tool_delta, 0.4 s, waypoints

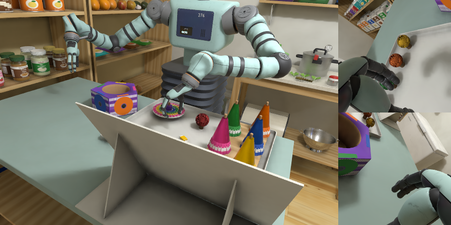R -407 315 1017, 0 100 1, 14 1 -99, 66, tips 13 0 105, 18 78 106, 3 78 106. L 37 374 733, 1 100 -2, 89 0 46, 43, tips 12 -12 105, 18 -67 105, 3 -67 105. Base. Camera 470, 3 45 89, 100 -6 0

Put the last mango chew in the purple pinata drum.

R500500500t500500500i500500500m500500500 L449521539500502497499t500500500i500500500m500501500 B500500500
